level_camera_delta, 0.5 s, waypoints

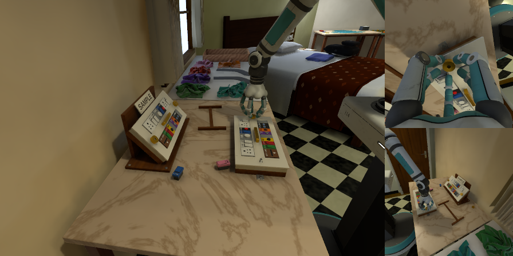R 271 438 861, 0 100 0, -2 0 -100, 38, tips 0 -27 147, 26 -8 147, 16 22 147, -16 22 147, -26 -8 146. Base. Camera 1294, -2 51 86, 100 5 0

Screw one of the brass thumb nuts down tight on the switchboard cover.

R500509500500460500501t500500500i500500500m500500500r500500500l500500500 B500500500
